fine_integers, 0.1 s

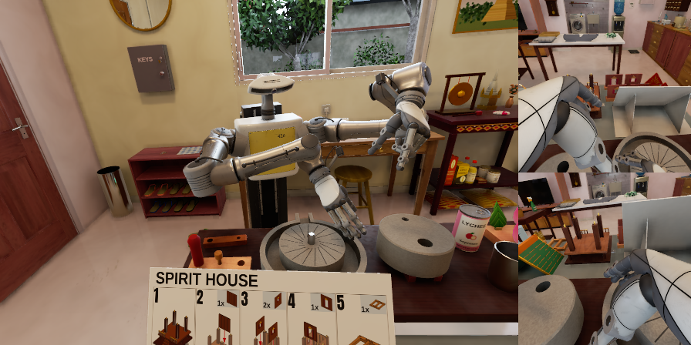R 653 119 142, 27 60 -76, 91 -42 -1, 104, tips 9 -10 133, 25 112 135, 7 113 135, -11 113 131. L 691 150 342, 0 -57 -82, -100 3 -1, 74, tips 9 11 133, 17 -112 134, 7 -47 80, -11 -43 71. Base. Camera 1190 -239 570, -90 14 -41, 18 98 -7
65296,11940,14249,-22184,-14156,-8239,10370,876,-1000,13306,2489,11230,13490,652,11272,13533,-1138,11314,13133,69085,14956,34186,18496,-19084,5889,7416,868,1055,13288,1667,-11230,13413,697,-4732,8017,-1083,-4331,7114,0,0,0

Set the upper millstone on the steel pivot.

66191,16246,13215,-22359,-14171,-8212,10370,877,-993,13308,2491,11221,13493,655,11266,13535,-1140,11305,13136,70219,20252,34039,18328,-19420,5664,7473,835,1056,13301,1671,-11234,13412,698,-4733,8028,-1086,-4360,7078,2,6,4
